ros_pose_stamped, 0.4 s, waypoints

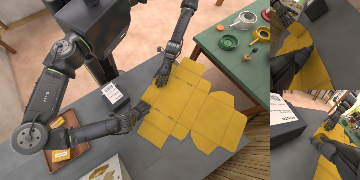R 366 -235 62, -1 -18 -98, 4 98 -18, 43, tips 58 73 73, 29 123 78, 6 135 78, -19 124 79, -41 103 71. L 360 103 1, -1 15 -99, -14 98 14, 27, tips 47 -87 63, 23 -120 81, 4 -132 82, -15 -122 82, -33 -102 73. Base. Camera 489 -330 800, -25 29 -92, 83 55 -6
right_pose: {position: {x: 0.3658, y: -0.2352, z: 0.0619}, orientation: {x: -0.019, y: -0.996, z: 0.091, w: 0.002}}
right_gripper: {position: 0.0426}
right_thumb: {thumb_x: 0.0577, thumb_y: 0.0735, thumb_z: 0.0728}
right_index: {index_x: 0.0292, index_y: 0.1228, index_z: 0.0782}
right_middle: {middle_x: 0.0062, middle_y: 0.1346, middle_z: 0.0777}
right_ring: {ring_x: -0.0193, ring_y: 0.1241, ring_z: 0.0787}
right_little: {little_x: -0.0414, little_y: 0.1026, little_z: 0.0706}
left_pose: {position: {x: 0.3598, y: 0.1032, z: 0.0011}, orientation: {x: -0.071, y: 0.995, z: 0.073, w: 0.002}}
left_gripper: {position: 0.0267}
left_thumb: {thumb_x: 0.0466, thumb_y: -0.0868, thumb_z: 0.0629}
left_index: {index_x: 0.0226, index_y: -0.1203, index_z: 0.0811}
left_middle: {middle_x: 0.0036, middle_y: -0.1320, middle_z: 0.0817}
left_ring: {ring_x: -0.0147, ring_y: -0.1216, ring_z: 0.0820}
left_little: {little_x: -0.0331, little_y: -0.1016, little_z: 0.0735}
base: {forward: 0.0000, left: 0.0000, turn_left: 0.000}

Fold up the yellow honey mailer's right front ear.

right_pose: {position: {x: 0.3660, y: -0.1637, z: 0.0301}, orientation: {x: -0.019, y: -0.996, z: 0.089, w: 0.003}}
right_gripper: {position: 0.0428}
right_thumb: {thumb_x: 0.0579, thumb_y: 0.0737, thumb_z: 0.0727}
right_index: {index_x: 0.0289, index_y: 0.1221, index_z: 0.0785}
right_middle: {middle_x: 0.0048, middle_y: 0.1340, middle_z: 0.0788}
right_ring: {ring_x: -0.0191, ring_y: 0.1236, ring_z: 0.0794}
right_little: {little_x: -0.0417, little_y: 0.1038, little_z: 0.0687}
left_pose: {position: {x: 0.3586, y: 0.1053, z: 0.0042}, orientation: {x: -0.068, y: 0.992, z: 0.104, w: -0.006}}
left_gripper: {position: 0.0107}
left_thumb: {thumb_x: 0.0474, thumb_y: -0.0867, thumb_z: 0.0628}
left_index: {index_x: 0.0222, index_y: -0.1187, index_z: 0.0832}
left_middle: {middle_x: 0.0056, middle_y: -0.1108, middle_z: 0.1010}
left_ring: {ring_x: -0.0141, ring_y: -0.1211, ring_z: 0.0829}
left_little: {little_x: -0.0333, little_y: -0.1027, little_z: 0.0717}
base: {forward: 0.0000, left: -0.0002, turn_left: -0.001}
